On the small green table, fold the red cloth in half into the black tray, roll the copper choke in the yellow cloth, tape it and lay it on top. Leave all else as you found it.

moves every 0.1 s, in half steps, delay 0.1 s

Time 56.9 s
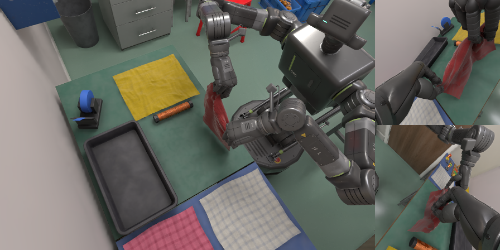C563 R538671368483598490551500414000t517546622i524549625m506554627r490543556l478542551e534657462 L547679327492600499599508508000t518464625i521450626m507455624r490457556l478458551e634664286

R423464455492500514500e504478450 L451476461499482507500
R421470456492500514500 L450482463498484505500
R420476457492500514500 L449486464498486505500
R418482458492502514500 L447492465498486505500
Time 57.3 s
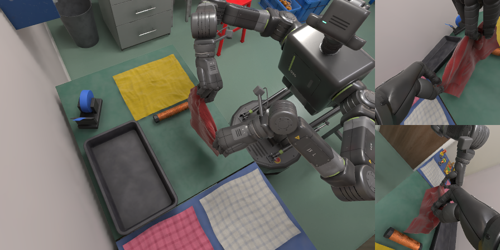C563 R525665359476596486551500414000t517546622i524549625m506554627r490543556l478542551e535653452 L538675320489599498597511519000t518464625i521450626m507455624r490457556l478458551e630661288

R418484458493502513500 L445492466498486505500
R429484466494502510500 L453492473497488504500
R448488476495500507500 L468494479497492504500
R471492488497500506500 L484496488
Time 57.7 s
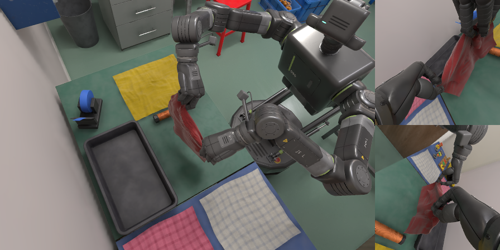C563 R508662350469593481551500414000t517546622i524549625m506554627r490543556l478542551e538651440 L527674313487599497595514529000t518464625i521450626m507455624r490457556l478458551e624661292

hold
hold
hold
hold
